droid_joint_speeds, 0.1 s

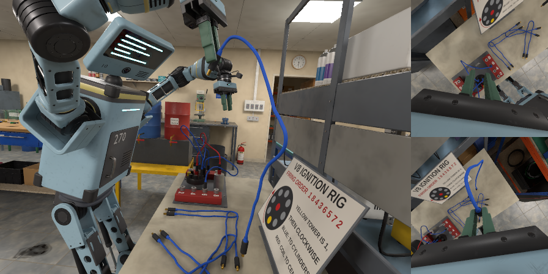R joints 154 47 -108 67 104 -110 40, 490 -427 550, 24 -10 -97, -40 -91 -1, 13. L joints 147 22 -119 73 -47 78 172, 543 122 443, 17 -21 -96, -76 -65 0, 21. Torso joints 492. Base. Camera 512 -855 455, -7 98 -16, 100 8 5

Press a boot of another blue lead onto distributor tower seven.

[0.00, 0.00, 0.00, 0.00, 0.00, 0.00, 0.00, 1.00, 0.00, 0.00, 0.00, 0.00, 0.00, 0.00, 0.00, 0.81, 0.000, 0.000, 0.000, 0.00]
